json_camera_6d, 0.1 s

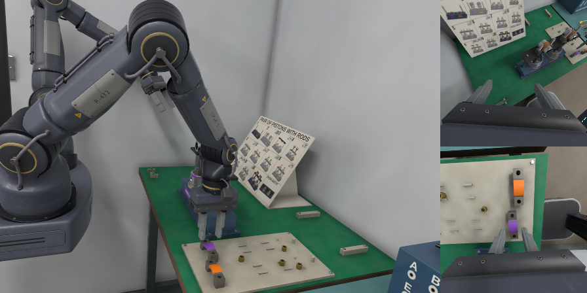R -25 220 819, -10 96 26, -92 1 -40, 35. L -201 -150 1220, 48 87 11, -21 23 -95, 92. Base. Camera 484, 10 -96 -25
{"right": {"position": [-0.025, 0.220, 0.819], "rotation": [0.390, 0.277, -0.878, -0.915, 0.012, -0.403], "gripper": 0.035}, "left": {"position": [-0.201, -0.150, 1.220], "rotation": [0.854, -0.431, -0.291, -0.207, 0.231, -0.951], "gripper": 0.092}, "base": [0.000, 0.000, 0.000]}

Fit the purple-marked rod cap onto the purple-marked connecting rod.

{"right": {"position": [-0.026, 0.232, 0.821], "rotation": [0.390, 0.277, -0.878, -0.915, 0.012, -0.403], "gripper": 0.035}, "left": {"position": [-0.201, -0.150, 1.220], "rotation": [0.854, -0.431, -0.291, -0.207, 0.232, -0.951], "gripper": 0.092}, "base": [0.000, 0.000, 0.000]}
